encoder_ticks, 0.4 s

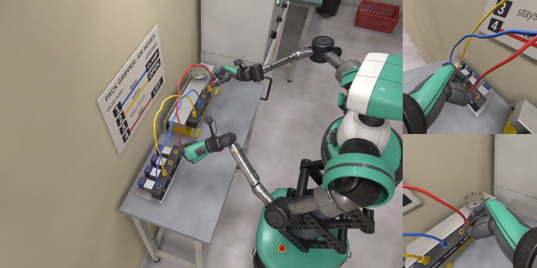R joints 81 59 -82 109 27 -63 136, 629 -222 198, 62 44 -65, 58 -82 0, 2, tips 16 35 125, 16 59 126, 7 45 62, -10 43 56, -22 42 50. L joints 36 13 -31 95 -16 -77 111, 651 126 131, 67 -34 -66, -44 -90 1, 3, tips 16 -34 124, 16 -58 126, 7 -45 62, -10 -43 56, -22 -42 51. Torso joints 291. Base. Camera 324 770 1188, 21 -56 -80, -94 -34 -1
2973,2721,1110,3285,2357,1332,3600,2,16,35,125,16,59,126,7,45,62,-10,43,56,-22,42,50,2462,2192,1693,3134,1866,1168,3310,3,16,-34,124,16,-58,126,7,-45,62,-10,-43,56,-22,-42,51,291,0,0,2048

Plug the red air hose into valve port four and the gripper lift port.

2973,2721,1111,3286,2357,1332,3600,0,18,48,120,18,46,122,6,45,62,-11,43,56,-22,41,51,2462,2192,1693,3135,1866,1167,3310,0,17,-46,121,17,-45,122,7,-45,62,-11,-42,57,-22,-42,51,291,0,0,2048
